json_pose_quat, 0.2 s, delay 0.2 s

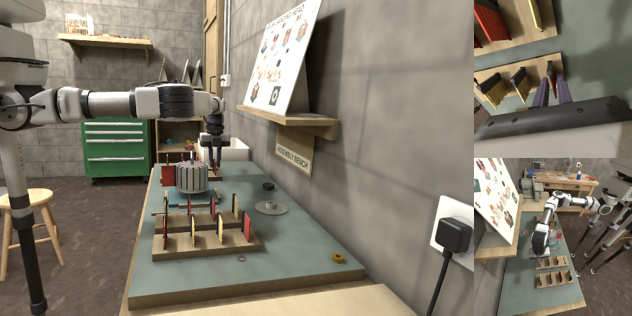R 730 307 86, 1 0 -100, 100 7 1, 17. Base. Camera 632 -762 377, 17 96 -24, 99 -16 3
{"arm": {"position": [0.730, 0.307, 0.086], "rotation": [0.003, 0.683, 0.730, 0.002], "gripper": 0.017}, "base": [0.000, 0.000, 0.000]}

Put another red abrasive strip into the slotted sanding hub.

{"arm": {"rotation": [0.002, 0.683, 0.730, 0.003], "gripper": 0.000}}
